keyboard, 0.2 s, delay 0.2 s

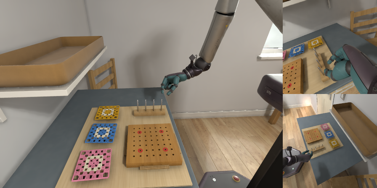R 120 347 641, -45 65 -61, -80 0 60, 7, tips 15 31 124, 15 62 126, 7 44 75, -10 40 66, -21 39 60. Base. Camera 1263, -1 49 87, 100 1 0

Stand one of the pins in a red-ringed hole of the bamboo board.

> a5 f21 s8 e1 x1
